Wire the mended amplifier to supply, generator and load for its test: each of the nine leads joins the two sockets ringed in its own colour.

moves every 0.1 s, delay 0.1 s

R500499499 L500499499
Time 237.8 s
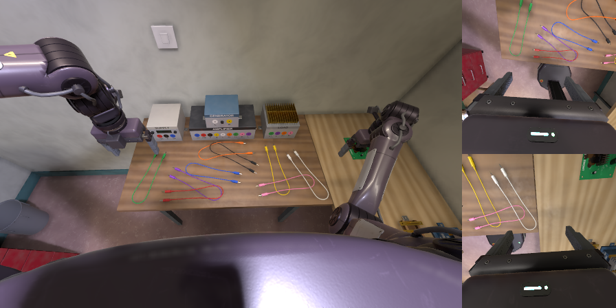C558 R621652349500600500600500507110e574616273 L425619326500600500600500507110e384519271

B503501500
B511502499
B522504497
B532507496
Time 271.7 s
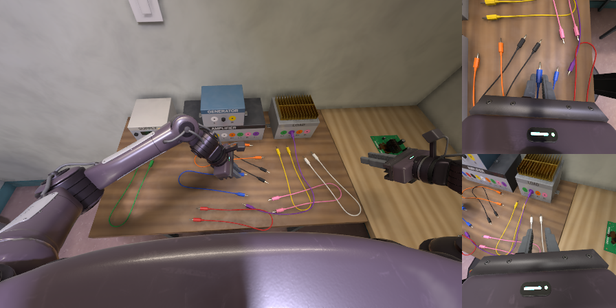C558 R605624328465569563587500549024e623523228 L504653327549587500500500400012e409595285

L470487509499482499500
L468493510500483499500
L467496511500483500500
L466498510500482500500
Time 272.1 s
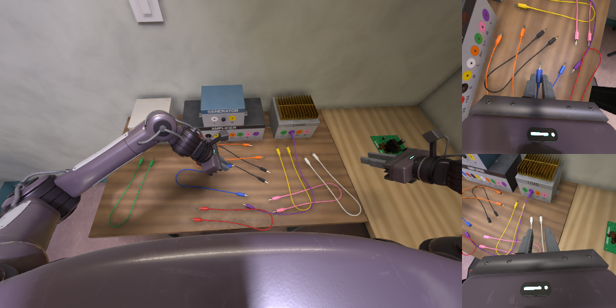C558 R606624328465570563587500549024e623523228 L492647331548587513527500404012e399593278

L466500510500482500500
L466500510500483500500
L466499511500483500500
L466500510500483500500
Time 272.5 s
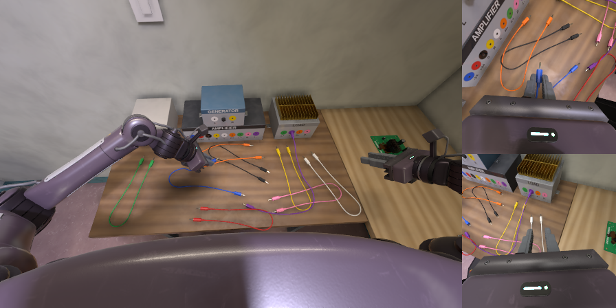C558 R606624328465570563587500549024e624523228 L477646336542587526552500415012e391591270

L466500510501482500500
L465500510501482500500
L465499510500483500500
L465499510500483500500e489490490
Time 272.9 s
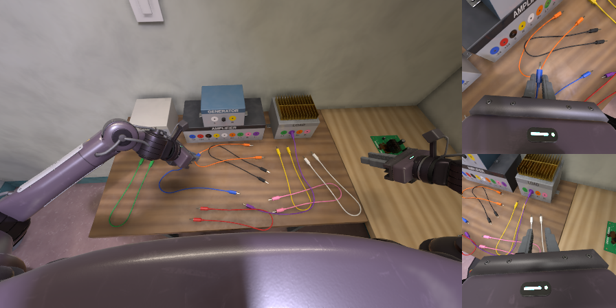C558 R606624329465570563587500549024e624523228 L462647340534587536573500432012e384588263

L465500509500482500500
L465500509500482500500
L465500509501482500500
L465500510501482500500
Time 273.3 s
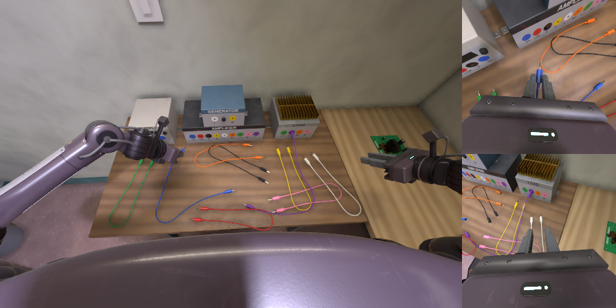C558 R606624329465570563587500549024e624523228 L446647345523587544589500454012e380584258

L465502510500483500500
L466505511500483500500
L469510512500482500500
L473514514500483500500
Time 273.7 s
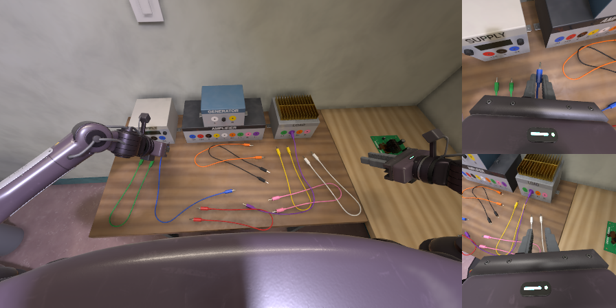C558 R606624329465570563587500549024e624523229 L431648349510587549598500480012e378582255

L480519515500485500500
L486523514500487501500
L493522512501491501500
L498518509501496500500
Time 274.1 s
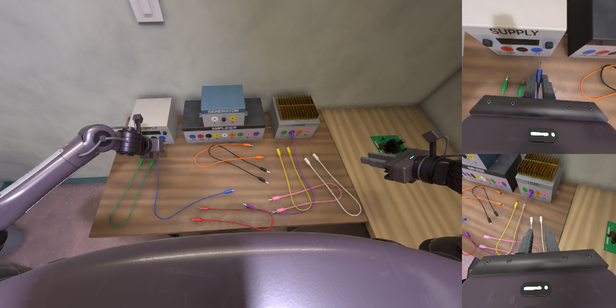C558 R606624329465570563587500549024e624523229 L422656356498587549600500503012e382587257

L499510504
hold
L500499498500500500500
hold
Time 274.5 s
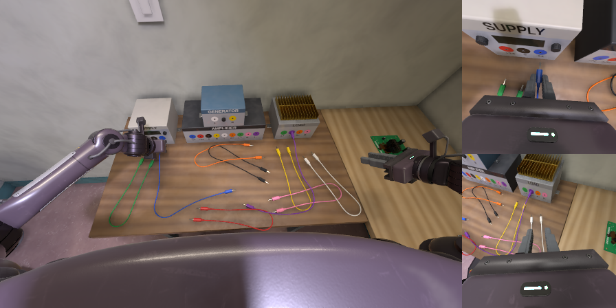C558 R606624328465570563587500549024e624523228 L421661359496587550600500507012e384589258

hold
L498499504500499500500
L498499509
L499499510
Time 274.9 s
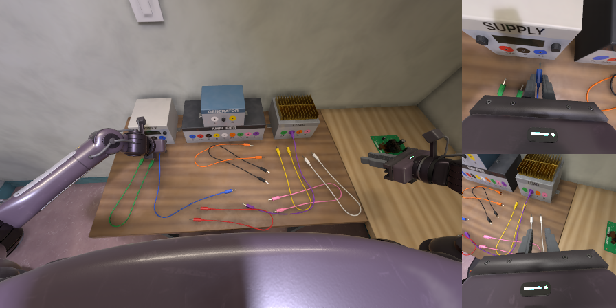C558 R606624329465570563587500549024e624523229 L421661359496587550600500508012e384590259

L498499509e504499510
L499499507
L499499507
L499499506
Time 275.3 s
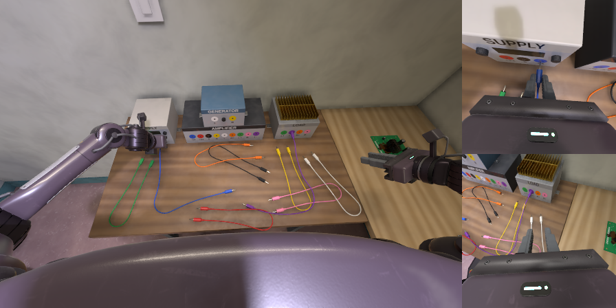C558 R606624328465570563587500549024e624523228 L420661364496587550600500508012e386590262

L499499506
hold
hold
hold
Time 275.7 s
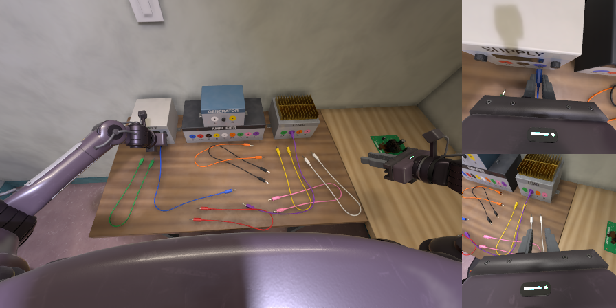C558 R606624329465570563587500549024e624523229 L420661366496587549600500508012e387590264

L499499504
L499498507
L499497508502500500500
L498496510
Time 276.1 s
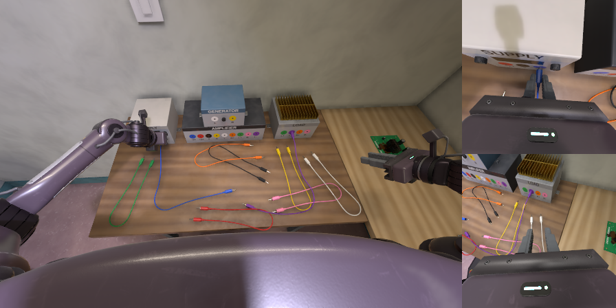C558 R606624329465570563587500549024e624523229 L420661367496587549600500508012e387590265

L498495512503499499500
L498495512504499500500
L498495512
L498495511
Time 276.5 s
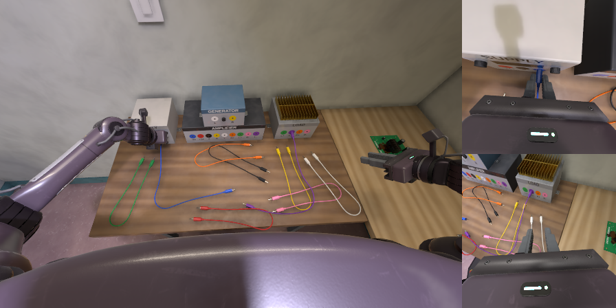C558 R606624329465569563587500549024e624523229 L420661369496587549600501508012e388591267

L498497507502499499500
L499498503501499499500
L499500500
L500500498501500500500
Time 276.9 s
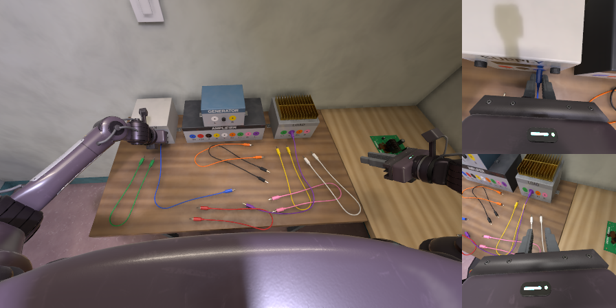C558 R606624329465570563587500549024e624523229 L420661369496587549600500508012e388591267

L500500498500500500500
L500500498
hold
hold
L500500498500500499512
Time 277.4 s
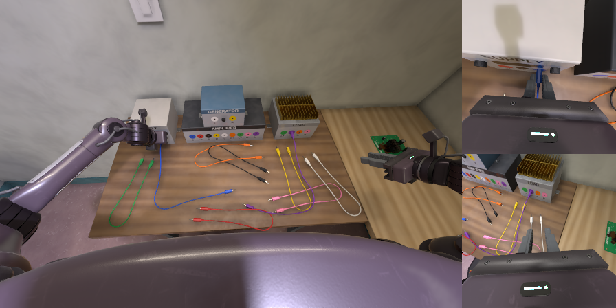C558 R606624328465570563587500549024e624523228 L420661368496587549600500508012e388591265

hold
hold
hold
hold
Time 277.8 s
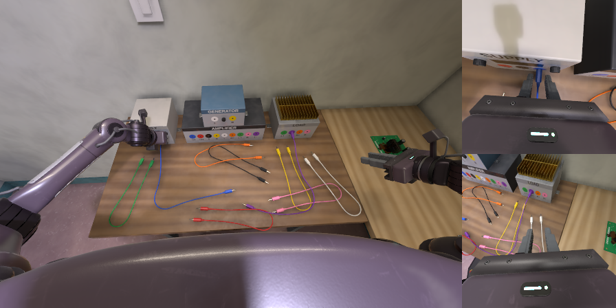C558 R606624328465570563587500549024e624523228 L420661368496587549600500508024e388591265

hold
L499495497
L500487492
L504480485500501500500
L511475478500503500500
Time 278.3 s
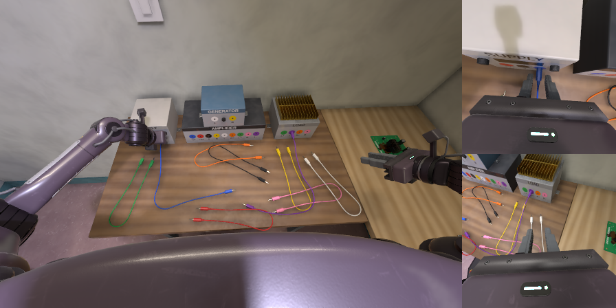C558 R606624328465570563587500549024e624523228 L420659366496587549600500508024e387590264

L517477475500507500500
L524484475500513500500
L529491477500516500500
L531496479500517500500
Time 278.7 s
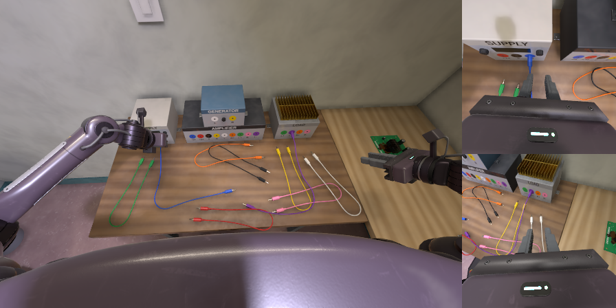C558 R606624328465569563587500549024e624523229 L428650357502587550600500497024e383587260

L532499479500517500500
L532500479500517500500e499499500
L532501478500517500500
L531500479500517500500
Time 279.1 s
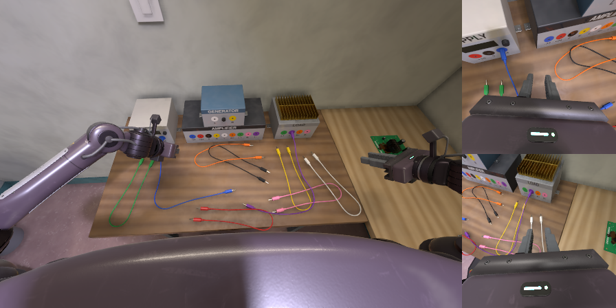C558 R606624329465570563587500549024e624523228 L442649348514587547596500471024e382586258

L532500479500517499500
L532501479500517499500
L531501478500517500500
L531500478500517500500
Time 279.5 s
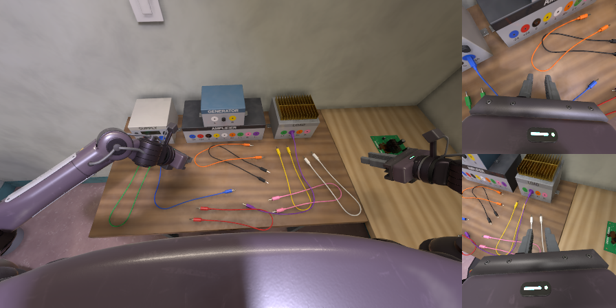C558 R606624329465570563587500549024e624523229 L457649339526587542585500447024e383588259

L531500478500517500500
L531500478500517499500
L531500479500517499500
L531501478500517500500
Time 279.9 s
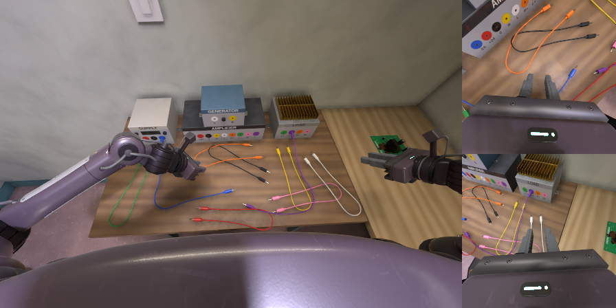C558 R606624329465570563587500549024e624523228 L471650330536587534568500427024e386591261

L530502478500517500500
L530505478500517500500
L527510480500516500500
L523517482500515500500
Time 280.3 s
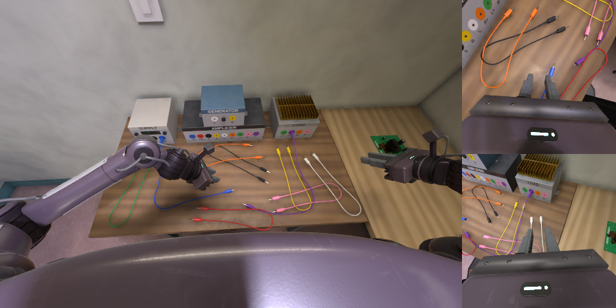C558 R606624329465570563587500549024e624523228 L485651321544587523547500412024e391595265

L515521487500513499500
L507523493500509499500
L501518497500505500500
hold
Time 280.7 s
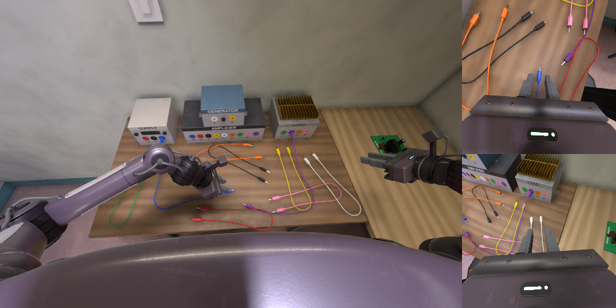C558 R606624329465570563587500549024e623523228 L493660316548587514529500404024e395599267

hold
hold
L499500500
L499501500
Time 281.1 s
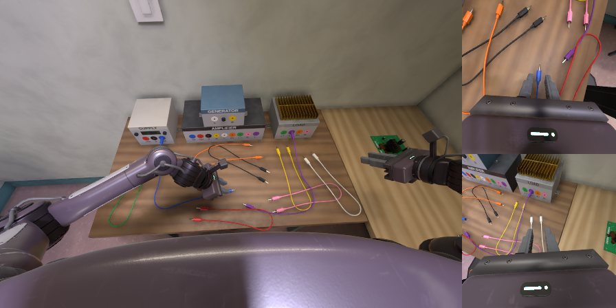C558 R606624329465570563587500549024e623523228 L493662315548587513527500404024e396599267

L501507499
L502513499
L502516500500501500500
L501517500
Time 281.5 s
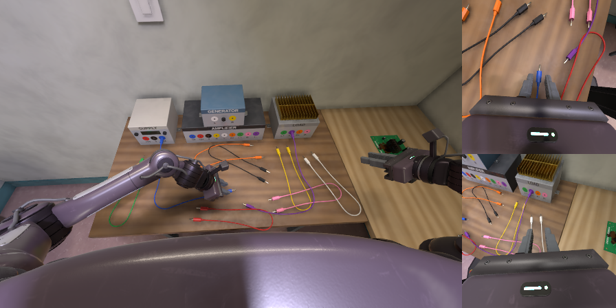C558 R606624329465570563587500549024e623523228 L494666316548587513527500404024e397600266

L500514499
L499509499e501500501
L499505499
hold
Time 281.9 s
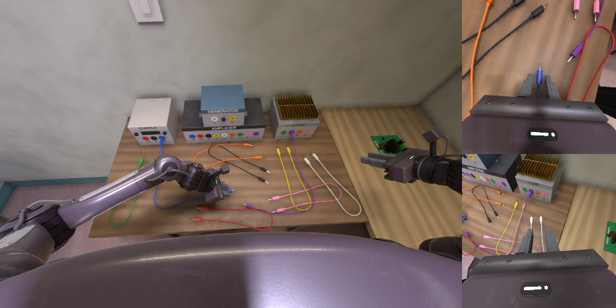C558 R606624329465570563587500549024e623523228 L494672316548587513526499404024e398602266

hold
L499499499501500500476
hold
hold
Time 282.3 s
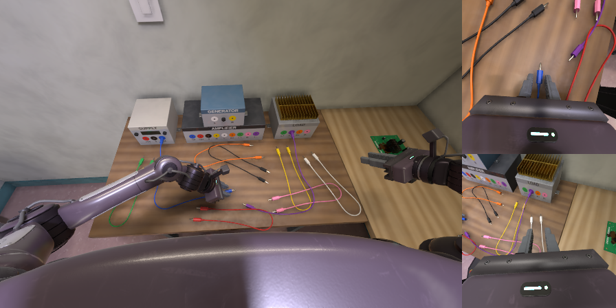C558 R606624329465570563587500549024e623523228 L494672316548587513526500403024e398601266

hold
hold
hold
L499498499
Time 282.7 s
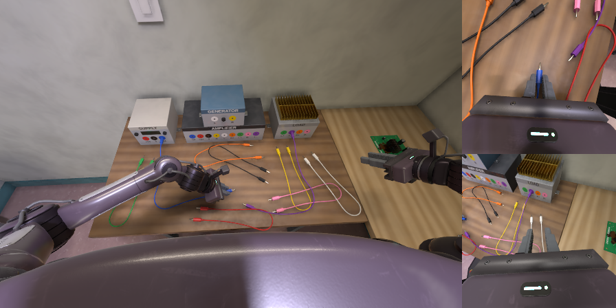C558 R606624329465570563587500549024e623523228 L494672316548587513526500404012e398601266

L499491499
L498482499
L496472500500497500500
L495466500499494500500
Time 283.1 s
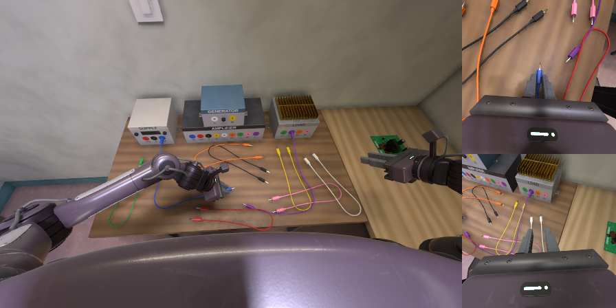C558 R606624329465570563587500549024e623523228 L494667316548587514527500404012e397600266

L493468503499489500500
L491472507500485500500
L488476511500483500500
L485479515500482500500
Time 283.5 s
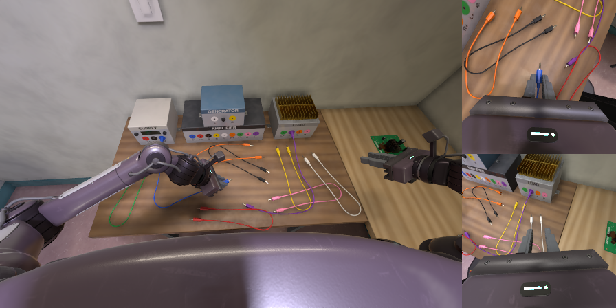C558 R606624329465570563587500549024e623523229 L490653318544587522545500411012e394598266

L482484518500482500500
L480489519500483500500
L479494521500483500500
L478497522500483500500
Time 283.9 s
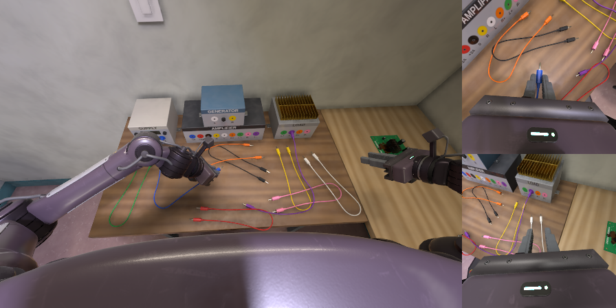C558 R606624329465570563587500549024e623523228 L482647326537587533567500426012e392595266

L478498522501483500500
L479499522501483500500
L478500522500482500500
L478500521500482500500
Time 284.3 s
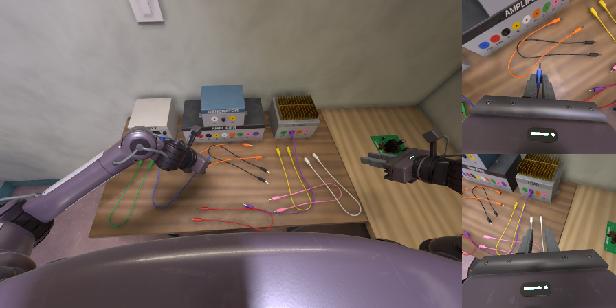C558 R606624329465570563587500549024e624523229 L473647337527587542584500446012e391595266

L479500521500483500500
L479501522501483500500
L480504522501483500500e504500506
L481507521500483500500
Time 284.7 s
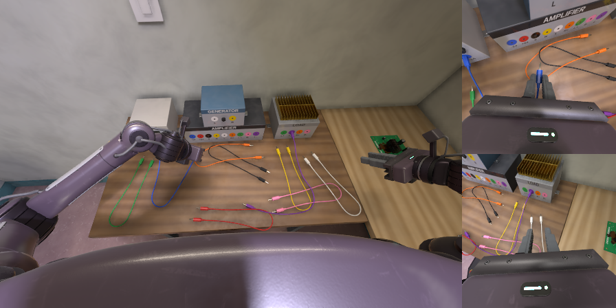C558 R606624329465570563587500549024e624523228 L464647346515587548596500470012e392595267

L482510521500483500500
L485514520500483500500
L488518518500484500500
L492520515501486500500
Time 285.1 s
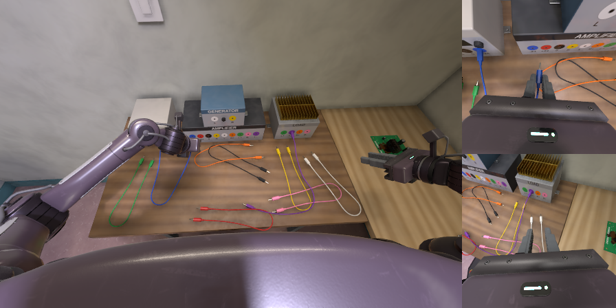C558 R606624328465570563587500549024e624523228 L456653356502587549600500496012e396597270

L495520512501491500500
L497517508
L499509504
L499502500500500500500
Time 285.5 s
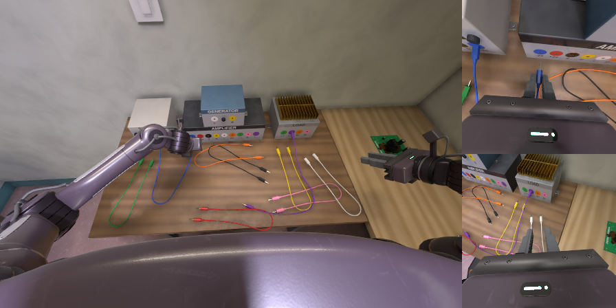C558 R606624328465570563587500549024e623523228 L454661361496587550600500507012e399599271

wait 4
L500499499
hold
hold
hold
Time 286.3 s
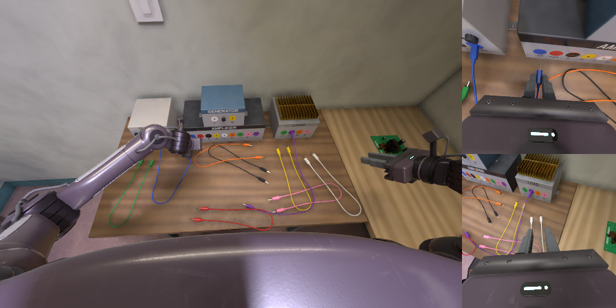C558 R606624328465570563587500549024e623523228 L455661361496587550600500507012e400599272

L498499505
L497499510501499500500
L498499511
L498500508
